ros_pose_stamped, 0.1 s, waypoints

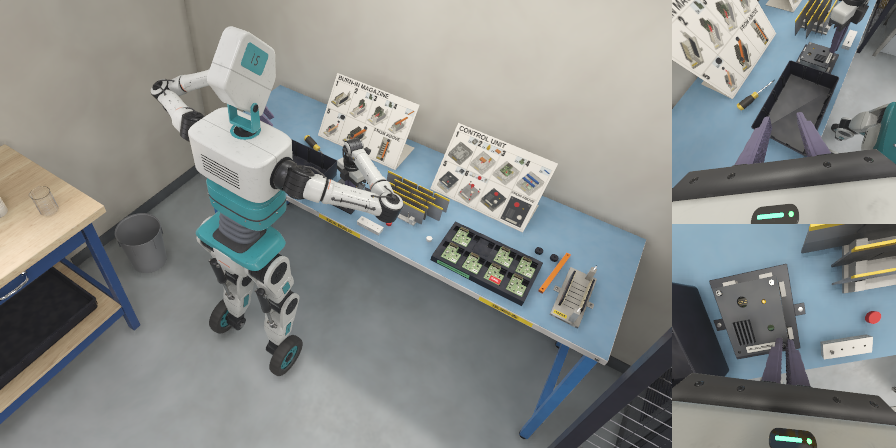R 362 -251 58, -1 0 -100, -31 -95 0, 8. L 366 159 251, 33 -47 -82, -82 -57 0, 48. Base. Camera -896 -994 1505, 57 36 -74, 57 -82 4
right_pose: {position: {x: 0.3617, y: -0.2507, z: 0.0581}, orientation: {x: 0.988, y: -0.155, z: -0.002, w: 0.001}}
right_gripper: {position: 0.0079}
left_pose: {position: {x: 0.3659, y: 0.1588, z: 0.2512}, orientation: {x: 0.846, y: -0.439, z: 0.268, w: 0.140}}
left_gripper: {position: 0.0478}
base: {forward: 0.0000, left: 0.0000, turn_left: 0.000}

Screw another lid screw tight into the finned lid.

right_pose: {position: {x: 0.3613, y: -0.2514, z: 0.0580}, orientation: {x: 0.877, y: -0.480, z: -0.002, w: -0.001}}
right_gripper: {position: 0.0000}
left_pose: {position: {x: 0.3657, y: 0.1589, z: 0.2509}, orientation: {x: 0.844, y: -0.442, z: 0.268, w: 0.142}}
